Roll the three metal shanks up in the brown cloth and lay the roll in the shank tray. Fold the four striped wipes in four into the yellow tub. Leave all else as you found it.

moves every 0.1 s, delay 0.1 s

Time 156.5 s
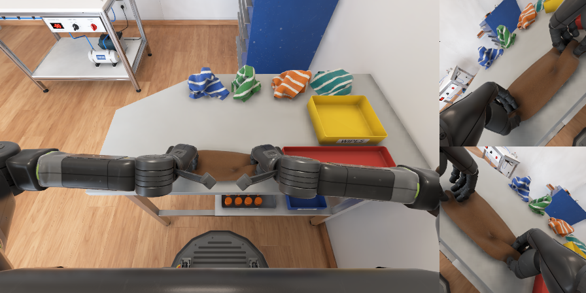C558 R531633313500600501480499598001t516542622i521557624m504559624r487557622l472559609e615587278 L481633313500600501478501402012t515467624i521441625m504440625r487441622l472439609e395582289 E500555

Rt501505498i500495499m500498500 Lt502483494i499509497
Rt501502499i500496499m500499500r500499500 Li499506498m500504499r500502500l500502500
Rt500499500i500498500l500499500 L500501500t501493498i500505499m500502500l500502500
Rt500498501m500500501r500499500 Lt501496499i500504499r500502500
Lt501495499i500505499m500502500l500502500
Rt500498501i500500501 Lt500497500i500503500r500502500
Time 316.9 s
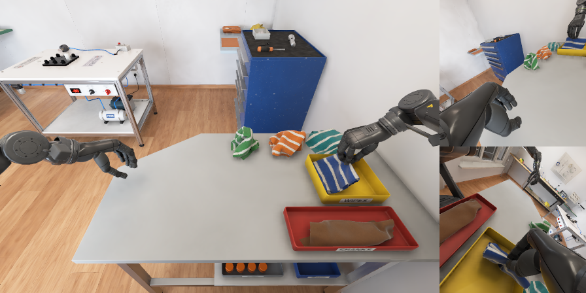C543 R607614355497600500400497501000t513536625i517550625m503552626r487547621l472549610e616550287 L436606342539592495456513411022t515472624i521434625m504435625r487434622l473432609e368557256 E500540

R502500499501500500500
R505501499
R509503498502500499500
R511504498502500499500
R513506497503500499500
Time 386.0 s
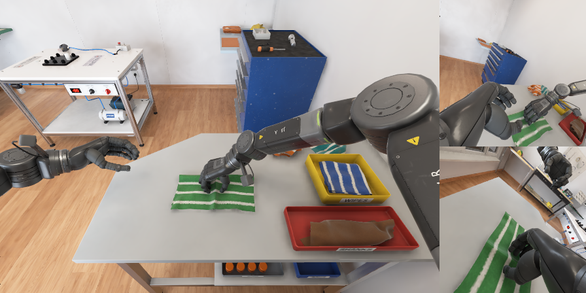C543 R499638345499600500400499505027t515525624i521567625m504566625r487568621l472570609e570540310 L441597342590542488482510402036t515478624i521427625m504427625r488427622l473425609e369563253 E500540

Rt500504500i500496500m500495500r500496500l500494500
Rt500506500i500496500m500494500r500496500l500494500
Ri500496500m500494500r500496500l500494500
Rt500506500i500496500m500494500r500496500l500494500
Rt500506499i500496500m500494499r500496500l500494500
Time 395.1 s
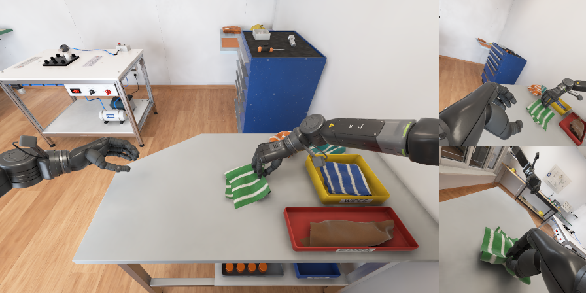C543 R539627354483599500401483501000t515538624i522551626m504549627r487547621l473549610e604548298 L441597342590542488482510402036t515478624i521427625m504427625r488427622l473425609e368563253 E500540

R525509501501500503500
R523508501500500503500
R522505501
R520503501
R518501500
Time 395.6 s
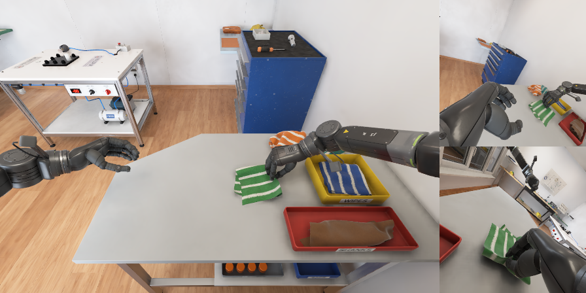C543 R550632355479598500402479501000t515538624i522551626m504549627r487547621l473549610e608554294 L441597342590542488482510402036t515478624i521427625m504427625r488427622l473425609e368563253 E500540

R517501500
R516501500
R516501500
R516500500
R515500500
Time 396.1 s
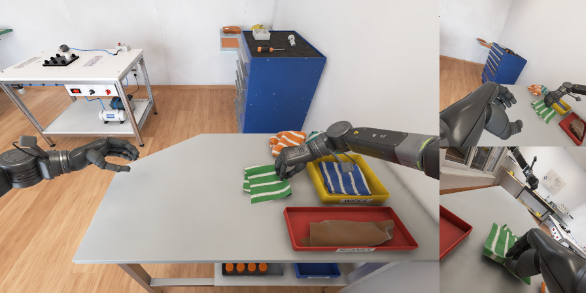C543 R558632355479598500402479501000t515538624i522551626m504549627r487547621l473549610e610556293 L441597342590542488482510402036t515478624i521427625m504427625r488427622l473425609e368563253 E500540

R513500500
R510500499
R508500499
R506500499
hold
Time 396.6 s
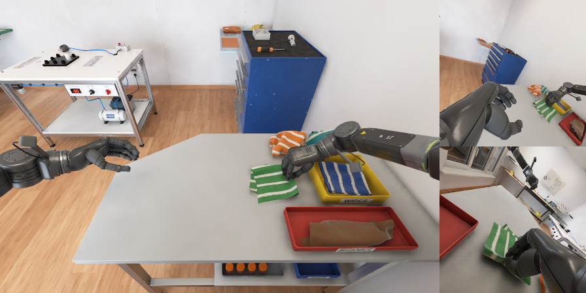C543 R564633355479598500402479501000t515538624i522551626m504549627r487547621l473549610e612556292 L441597342590542488482510402036t515478624i521427625m504427625r488427622l473425609e368563253 E500540

R501499500
hold
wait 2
R499491498 L503499499500499500500r500503500l500503500
R498483498 L506499499499498499500t500494500i500502500m500502500
R496474498500501499500 L510499498499496498500t500498500i500501500l500502500e500505497
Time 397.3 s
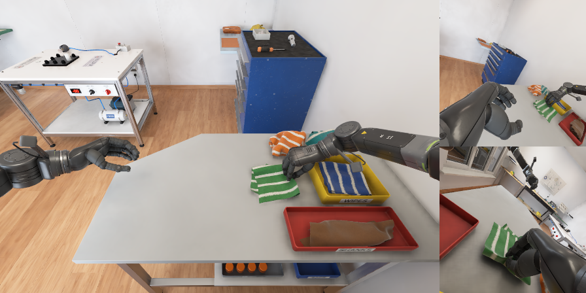C543 R564632355479598500402479501000t515538624i522551626m504549627r487547621l473549610e612556291 L441597342590542488482510402036t515478624i521427625m504427625r488428622l473426609e368563253 E500540

R495469498500501498500 L512498498499495498500t500497500i500501500e500506497
R492465498500501498500 L514498497499494498500t501490498i500506499m500504499e500505497
R491463499500502499500e502475496 L515498498499493498500t500499500i500500501m500501500e500504497
R490464499500503499500 L515499498499492497500t500493499i500504500m500503500e500505497
R489466500500503499500 L516499498499493497500t499506501i500499500m500499500e500505498
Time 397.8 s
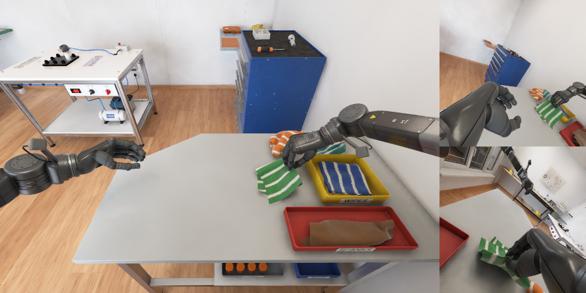C543 R561617355482598501402482503000t515538624i522551626m504549627r487547621l473549610e614546289 L447597341592539495492508401024t516470623i521432625m504431625r488430622l472428609e368565251 E500540

R485467501499505499500 L516498498499492496500e501506499
R481466503499507499500 L517497498499492496500t500506501m500499500e501506499
R478466505498509499500e496482499 L517498497499491495500e501506500
R476466506498511499500e494484500 L518498497498491495500e502506502
R475466507498512499500 L519499497498490495500
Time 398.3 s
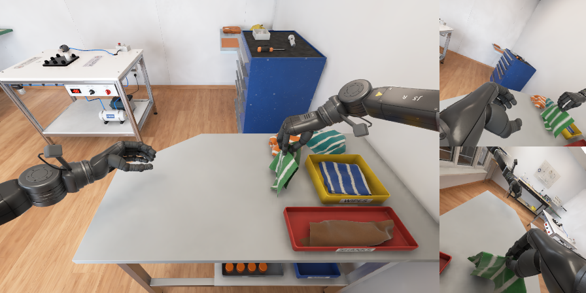C543 R554602356484599501402484512000t515538624i522551626m504549627r487547621l473549610e613535288 L454596341594534506504507400030t515475624i521431625m504431625r488430622l472428609e368568251 E500540

R476466507498512499500 L519497498499490495500
R478469507498512500500 L518498498500491495500
R478468507498512501500 L519498498500491495500
R479468507498512501500 L520499497499491495500
R480468508498513501500 L520499497500490496500
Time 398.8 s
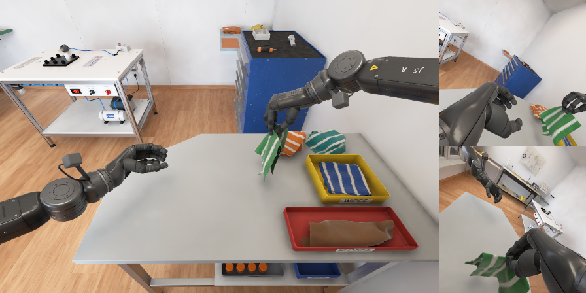C543 R541584361485599500407486535000t515538624i522551626m504549627r487547621l473549610e608525289 L465595341594524523523503403030t515476624i521431625m504431625r488430622l472428609e370570255 E500540

R480467509498513501500 L521499498500490496500
R480468509497513502500 L522499497500491496500
R481469509497513502500 L521499497500491496500
R484474508498512502500 L518499498500492496500
R487478507499510501500 L515498498501493497500
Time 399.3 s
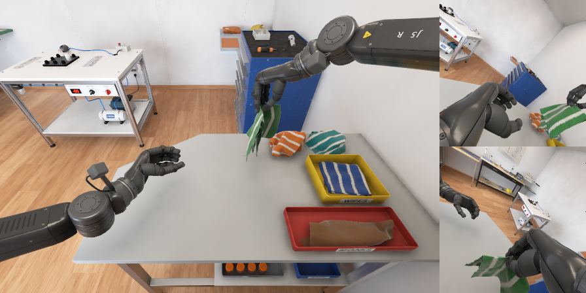C543 R530569366482598498418486555000t515538624i522550626m504549627r487547621l473549610e599513289 L475595341591518539539500408030t515476624i521431625m504431625r488430622l472428609e375576263 E500540

R491483505499507501500 L512498498501495498500
R495490502499504501500 L507499498
L503499499
L501499499500500500500
R501498499
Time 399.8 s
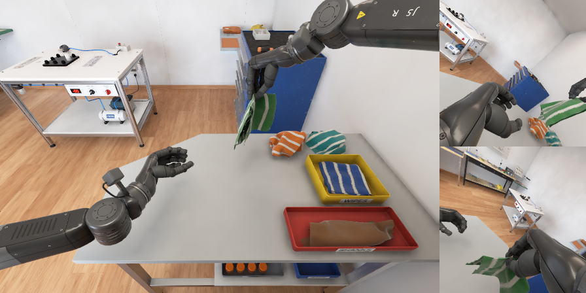C543 R526562368480598498425486564000t515538624i522550626m504549627r487547621l473549610e594509289 L479595341588514545546499411030t515476624i521431625m504431625r488430622l472428609e379581267 E500540

hold
hold
hold
hold
hold
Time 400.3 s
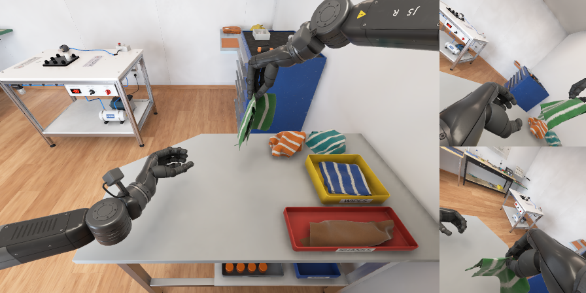C543 R526562368480598498425486564000t515538624i522550626m504549627r487547621l473549610e594508289 L480595341588514545546499411030t515476624i521431625m504431625r488430622l472428609e379581267 E500540

hold
hold
hold
hold
hold
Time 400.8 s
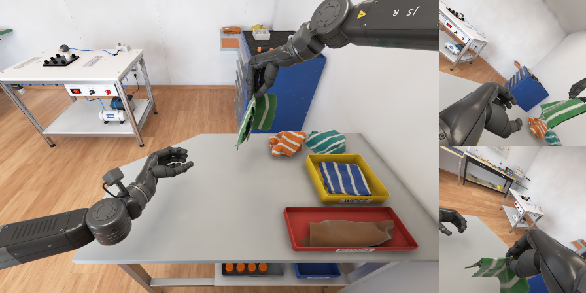C543 R526562368480598498425486564000t515538624i522550626m504549627r487547621l473549610e594509289 L480595341588514545546499411030t515476624i521431625m504431625r488430622l472428609e379581267 E500540

hold
hold
hold
hold
hold
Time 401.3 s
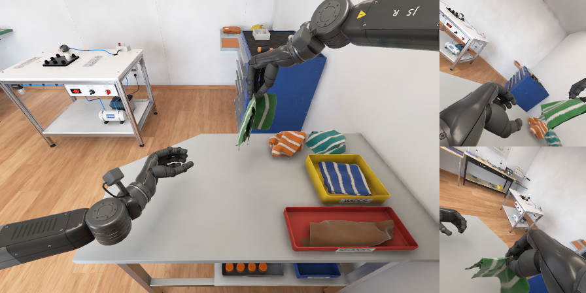C543 R526562368480598498425486564000t515538624i522550626m504549627r487547621l473549610e594509289 L480595341588514545546499411030t515476624i521431625m504431625r488430622l472428609e379581267 E500540

hold
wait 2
L508498499500498500500t500499500i500499500r500502500l500502500
L515497498500495500500t500493499i500502500m500501500
L523497498500493500500t500498500i500501500m500502500
L527497497500491501500t500495499m500501500
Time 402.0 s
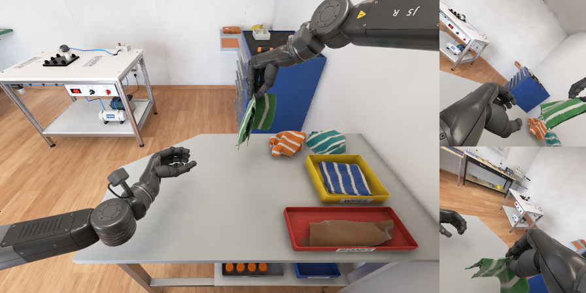C543 R526562368480598498425486564000t515538624i522550626m504549627r487547621l473549610e594509289 L482594341587514548548499413028t515474624i521431625m504431625r488432622l472429609e381583270 E500540

L531497496500490501500t501489497i500505499m500503499
L532496496499490501500t500502500i500501500m500501500
L531496497499491501500e542521528
L529496498500491501500i500498501m500499501e543517525
L529497499500492501500
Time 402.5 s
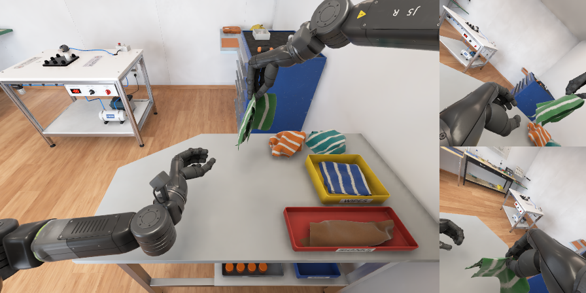C543 R526562368480598498425486564000t515538624i522550626m504549627r487547621l473549610e594508289 L496593340578516561562499421022t515471624i521433625m504433625r488432622l472430609e399594283 E500540

L529496500500492500500
L527497501499492500500
L524496501499493500500
L518496503
L512497504500498501500e517505503
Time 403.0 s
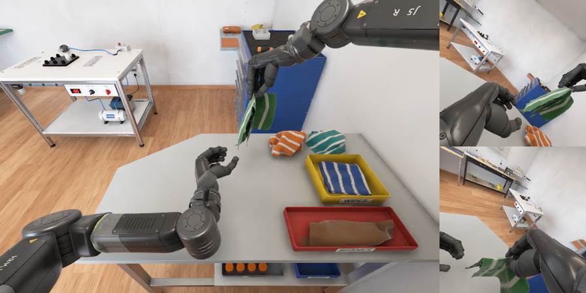C543 R526562368480598498425486564000t515538624i522550626m504549627r487547621l473549610e593508289 L510592341568517571572499431026t515474624i521432625m504432625r488432622l472430609e421602291 E500540

L506497507e510506499
L503498508e507506498
L502497511
L502498512
L502497513
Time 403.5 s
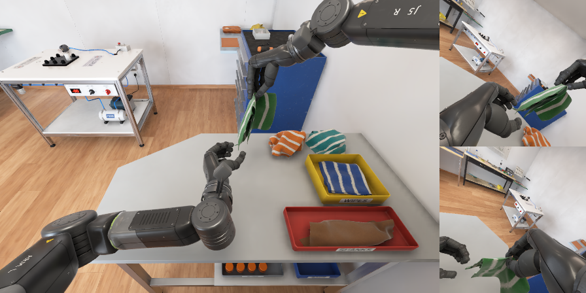C543 R526561368480598498425486564000t515538624i522550626m504549627r487547621l473549610e593508289 L514591345567518572573500432026t515474624i521432625m504432625r488432622l472430609e426604292 E500540

L501498512
L500498510
L499498508
hold
hold
